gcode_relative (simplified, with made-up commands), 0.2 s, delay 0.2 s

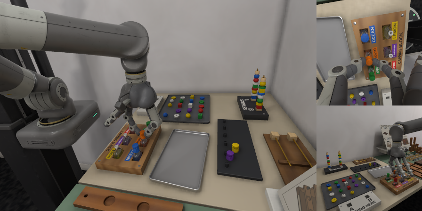R 437 -66 78, -7 2 -100, -95 30 7, 13, tips 0 -20 175, 30 126 156, 0 17 178, -30 129 153. Base. Camera 606 -521 391, -20 88 -43, 98 17 -11

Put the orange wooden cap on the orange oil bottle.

G91 G1 X0.1 Y0.1 Z-0.4 A0.0 B0.0 C-15.9 S0.0
